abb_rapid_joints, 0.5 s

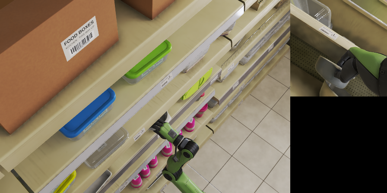R joints 113 31 86 -96 -12, 456 -472 123, 76 -46 -47, 40 -24 88, 5, tips 16 36 123, 20 57 125, 5 55 125, -12 62 122. Torso joints 65. Camera 411 221 1579, 6 -51 -86, -99 -10 -1
MoveAbsJ [112.6,31.1,85.8,-96.0,-11.7], vmax, fine, tool0;
g_MoveTo 5.4;
Set_thumb [15.5,36.0,123.0];
Set_index [20.2,57.5,124.6];
Set_middle [5.3,55.3,125.1];
Set_ring [-11.8,61.9,121.5];
Set_torso [65.2];

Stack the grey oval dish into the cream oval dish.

MoveAbsJ [114.2,37.1,85.3,-94.8,-14.5], vmax, fine, tool0;
g_MoveTo 0.0;
Set_thumb [19.8,73.1,102.9];
Set_index [19.3,34.4,113.6];
Set_middle [5.5,40.1,116.0];
Set_ring [-11.4,54.5,118.7];
